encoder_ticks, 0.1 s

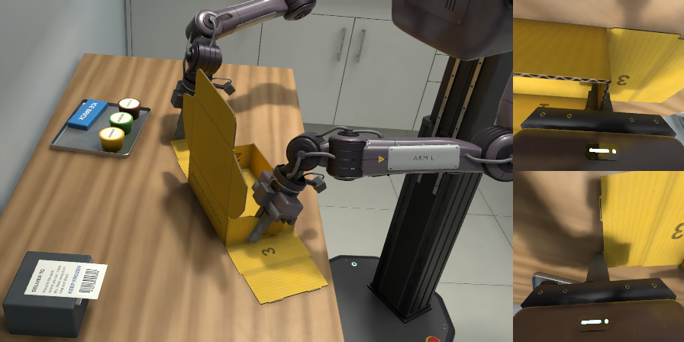R joints 20 39 -22 77 -62 -50 85, 531 -338 19, 25 -5 -97, 14 99 -2, 0. L joints 20 13 -38 79 -20 -62 50, 565 61 18, 44 -7 -90, 15 99 0, 2. Torso joints 870. Base. Camera 1077 736 784, -48 -65 -58, -84 53 10
2277,2489,1795,2928,1348,1484,3017,0,2271,2201,1618,2952,1820,1344,2617,2,870,0,0,2048

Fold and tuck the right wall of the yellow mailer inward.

2263,2502,1835,2951,1313,1553,3042,0,2271,2202,1607,2939,1829,1357,2616,0,870,0,0,2048
